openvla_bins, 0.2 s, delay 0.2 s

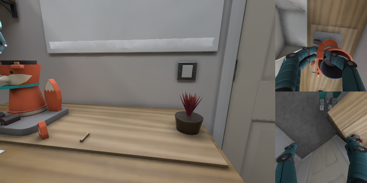R 317 -182 -15, 0 97 23, -69 -16 70, 126, tips 0 -75 146, 12 74 147, -12 74 147. L -493 -120 425, -2 99 15, 10 -15 98, 20, tips 0 18 144, 12 -19 146, -12 -19 146. Base. Head 46 13. Camera 226, 0 -97 -22

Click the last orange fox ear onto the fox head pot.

128 128 128 128 128 128 255 128 128 128 128 128 128 128 128 128 128 119 126 128 128 128 65 128 132 128 128 125 128 128 125 128 128 128 128 128 128
